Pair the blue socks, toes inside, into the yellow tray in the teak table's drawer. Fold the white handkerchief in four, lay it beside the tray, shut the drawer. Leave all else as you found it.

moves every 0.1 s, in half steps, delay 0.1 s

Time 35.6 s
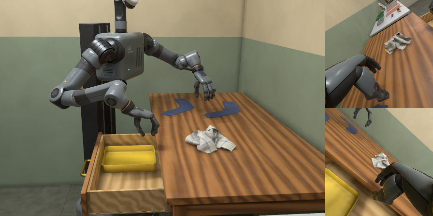C516 R490622578518598503597482518026t517526623i525568625m506568624r486568621e384596614 L556605669502600498446503584066t517494624i527412625m506412625r484411621e524571778

R598502561499488503500 L549516573500504500500
R592502572499488503500 L548516574
R585500581499488503500 L547516572500502500500
R579500590499488503500e573526485 L549516571500502500500
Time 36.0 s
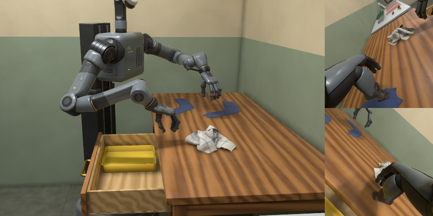C516 R511622594514599503595485527026t517526623i525568625m506568624r486568621e399601605 L567608685502600497448503585066t517494624i527412625m506412625r484411621e518563789

R575502595499486503500e576528492 L549516573500504500500
R571500601499486503500e577524498 L547516572
R566500599499488503500e576520503 L545514568500502500500
R563500598499490503500e576518509 L543514567
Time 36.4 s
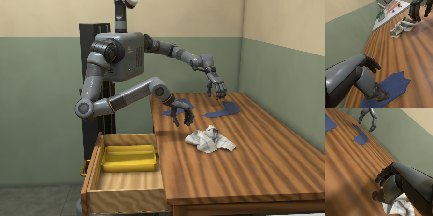C516 R527622616511599503592488536026t517526623i525568625m506568624r486568621e417606604 L577612701502600497450503586066t517494624i527412625m506412625r484411621e513556796

R562500600499488503500e579510500 L543514567503502501500
R563500602499488503500 L545514566503504501500
R565502602499488503500 L547514566500504500500
R565500602498488501500 L545516566
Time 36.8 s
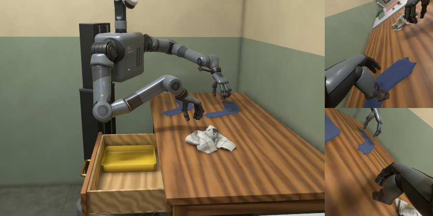C516 R542623638508600503589491545026t517526623i525568625m506568624r486568621e436608606 L587615715501600498452503588066t517494624i527412625m506412625r484411621e512552798

R564500600498488501500 L544516569500502500500e502496499
R561500597499488503500 L543514567500504500500e502496499
R563500598501488502500 L545514566e505506496
R565502602501488502500e593468518 L545516566500502500500
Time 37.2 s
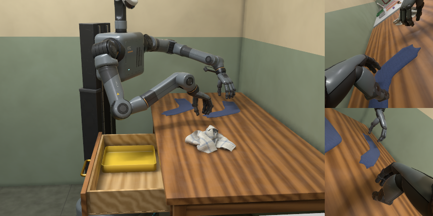C516 R556623661506600502585494553026t517526623i525568625m506568624r486568621e456607614 L597618731502600497453503588066t517494624i527412625m506412625r484411621e512552797

R565502602499488503500e601448500 L545514566500504500500
R565502597499490503500e603436499 L545514566
R562502594501490502500e599428507 L541516563502502499500
R558506585501490502500e588426518 L537520558502502499500
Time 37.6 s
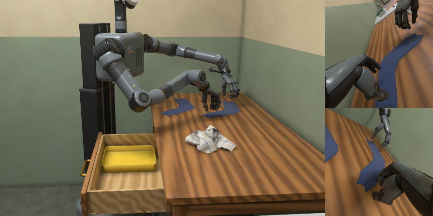C516 R570623684503600501580497561026t517526623i525568625m506568624r486568621e479593615 L607622746502600497455503589066t517494624i527412625m506412625r484411621e515556794

R547520568503492501500e564442527 L531530546500502500500
R532530545503496501500e536470531 L522538530500502500500
R515520522 L509526514
R504506505
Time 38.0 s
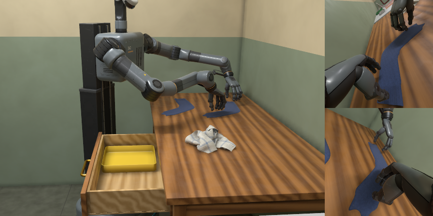C516 R577628695501600501577498564026t517526623i525568625m506568624r486568621e489585621 L612628753501600497457503590066t517494624i527412625m506412625r484411621e519561790

L499498498
hold
R500500500 L499500503
hold
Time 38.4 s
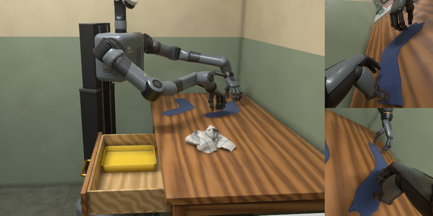C516 R577628695502600502577498564026t517526623i525568625m506568624r486568621e489585621 L612628753502600498456503590066t517494624i527412625m506412625r484411621e519561790

Rt500497500i500503500m500503500r500503500 L500500500
R498504501t500491500i501508500m500509500r499509500 L499502498
R500508500t500486500i501514500m500514500r499512500 L499508498
R500510500t500483500i502517500m500516500r499513501 L500512500
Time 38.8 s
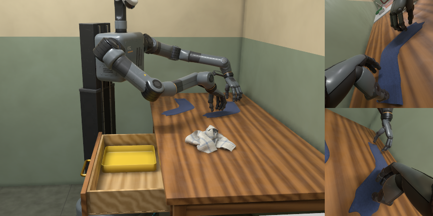C516 R577629695502600502577497564041t517518623i526575625m506576625r485576621e489585622 L612629753502600498456503590066t517494624i527412625m506412625r484411621e519562789

R500510500t500487500m500513500r499513500 L500510500
R500510500 L500510500
R498510501t500496500 L500510500
R498510501 L500508500
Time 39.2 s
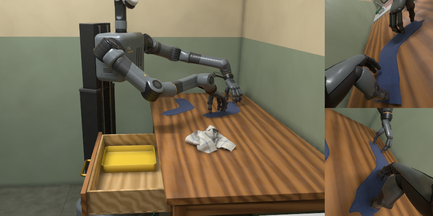C516 R577631695502600502577497564066t517506623i527588625m506588625r484588621e488586622 L612632753502600498456503590066t517494624i527412625m506412625r484411621e519563789

R500512500 L500508500
R500512500 L500510500
R499510498 L500512500
R499510498 L499510498
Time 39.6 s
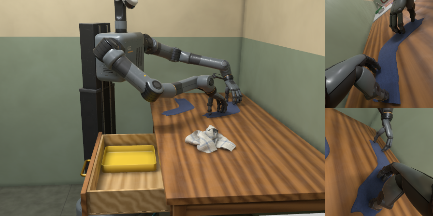C516 R577634695502600502577498564067t517505623i527588625m506588625r484589621e488586623 L612634753502600498456503590066t517494624i527412625m506412625r484411621e519564788

R500510500 L497510499
R500510500 L498510501
R499510498 L501510502t500501500r500502500
R500512500 L501512502t500497500i500502500m500502500r501506500
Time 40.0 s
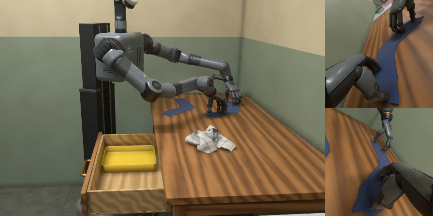C516 R577635695502600502577497564067t516505623i527588625m506589625r484589621e488586623 L612635753502600498456503590066t517494624i527412625m506412625r484411621e519565787

Lt500493500i500504500m500503500
Lt500492500i500504500
Rt502501501 Li500503500m500502500r500503500
Ri500501500 Lt500495500m500502500r500503500
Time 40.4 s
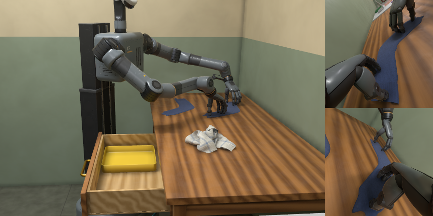C516 R577635695502600501577498564067t516504623i527588625m506589625r484589621e488586623 L612635754502600499456502590061t517492624i527415625m506414625r484417621e519565787

R502510499t501506500i500496500m500495500r500495500 L501510497t501489500i500505500m500504500r500503500
R504508499t501504500 L503506492t501478498i499511499m500507499r500503500
R506506500m500495500r500495500 L503504492t502467494i499517498m500510498
R507506502t501505500i500496500m500495500r500495500 L503504492t503469492i499518497m500512498r501506500
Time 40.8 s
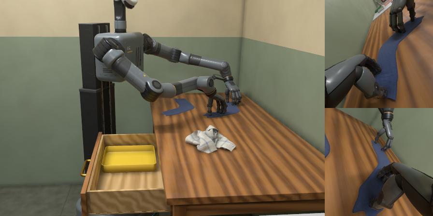C516 R578635695502600501577498564062t516506623i527584625m506584624r484584621e488586624 L612635753502600498456502590034t517474623i526425624m506421624r484420621e520565787

R505506502i500496500m500495500r500495500 L503504492t502477492i499516496m500514498r501510500
R505506502i500495500m500495500r500495500 L504500494t501486495i499513497m500513498r501512500
R506506504t500506500i500495500m500495500r500495500 L503500497i499510498m500511499r501511500
R506506504i500495500m500495500r500495500 L503500497t501494499i499509499r501508500
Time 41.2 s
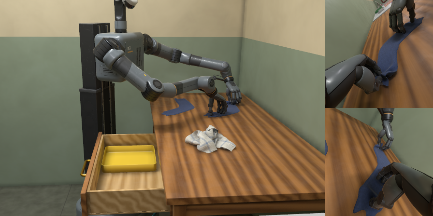C516 R579635696502600502577498564055t516508623i527579625m506579624r485578621e489585625 L613635751502600498456503590000t519454617i525439622m506436622r486432621e520565786

R506506504t500506500i500495500m500495500r500495500 L504500494t501492498i499510498m500506500r501506500
R506506504t501506500i500495500m500495500r500495500 L504500494t501489496i499511497m500507499r500505500
R505506502t501506500i499495500m500495500r500495500 L504502494t501488495i499512496m500507498r500505500
R505506502t501506500i499494500m500495500r500495500 L504502494t501487494i499513495m500508498r500505500
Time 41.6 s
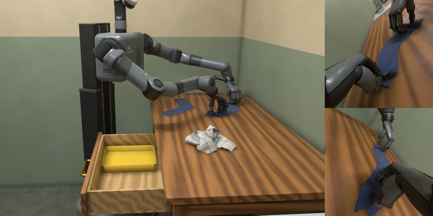C516 R580635697502600502577498564045t516512623i526574625m506573624r485572621e490585626 L613635750502600498456503590000t519455618i525440623m506440623r486439621e521565786

R505506502t501506500i499494500m500495500r500495500 L504502494t501486494i499514495r500504500
R506506504t500506500i499494500m500495500r500495500 L502502495m500508498
R506506504t500506500i499494500m500495500r500495500 L502502495t502485494i499515495r500502500
R505506502t500506500i499494500m500495500r500495500 L504502494m500508497r500502500
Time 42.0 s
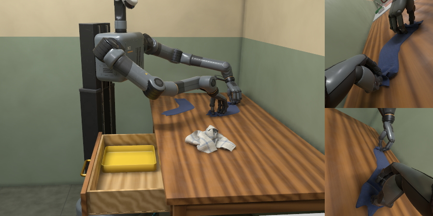C516 R581635698502600502577498564034t516516623i525567625m506567624r486566621e490584628 L614635749502600498456503590000t519455619i525440624m506441624r487443621e521566785

R505506502t501506500i499494500m500495500r500495500 L504502494t502484493i499516494m500509497r500502500
R505506502t501506500i499494499m500495500r500495500 L504502494t502483492i499517493r500503500
R505506502t501506500i499493499m500495500r500495500 L504502494m500509496
R508506503t500506500i499494500m500495500r500495500 L504502494m500509496
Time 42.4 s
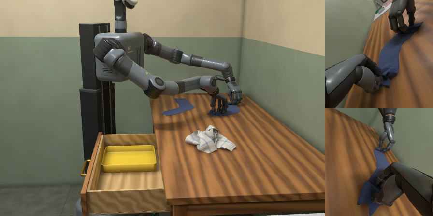C516 R582635699502600502577498564023t517521624i525560624m506561624r486560621e491583629 L615635748502600498456503590000t519455619i525440624m506442624r487446621e522566784

R508506503t500506500m500495500r500495500 L503502492
R505506502t500506500i500495500m500495500r500495500 L503504492
R505506502t500507500i499494500m500495500r500495500 L503502492
R505506502t501507500m500495500r500495500 L504502494
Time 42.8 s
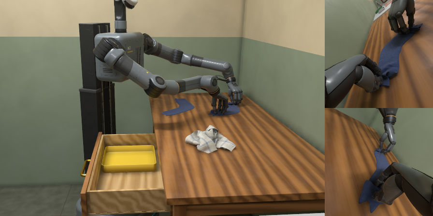C516 R583635700502600502577498564012t516526624i524554625m506555625r487554621e492582631 L615635746502600498456503590000t519455619i525440624m506442624r487447621e522566783

R505506502t501507500i499494499m500495500r500495500 Lt502482492
Rt501507500m500495500r500495500
Rt500508500m500495500 Lm500509496
Rt501507498i500497499m500499499 Lt502482491i498518493m500510496r500501500
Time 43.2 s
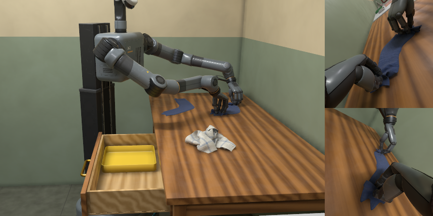C516 R583635700502600502577498564003t516530625i524549625m506550625r487549621e492582631 L615635746502600498456503590000t519454620i525440624m506442625r487447621e523566783

Rt502520494i499490496m500495497
Rt504531488i499483492m500491495
Rt504535485i498481491m500489495 Li498519493
Lt502481491m500510495
R502500499 L502498499r500501500
R502480499 L502478499i498519492m500510495
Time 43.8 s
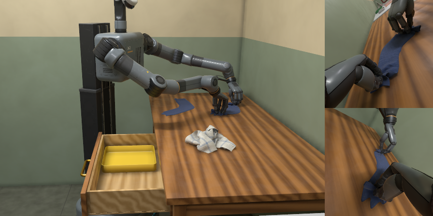C516 R583635700502600502577498564000t516532624i524548624m506549625r487548621e492582631 L615635746502600498456503590000t518455620i525441625m506443625r487448621e523566783

R500460500t505534485m500489494 L501458502t502480490
R498448501 L498448501m500510495
R497452499 L497454499
R500474500 L499474498
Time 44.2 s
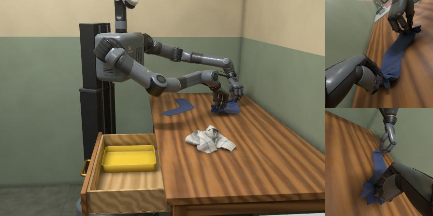C516 R583625700502600502577497564000t516533624i524548624m506550625r487548621e493580629 L615625746502600498456503590000t518455620i525441625m506443625r487449621e522562786

R502494499500498500500
hold
R500500500
L500498500
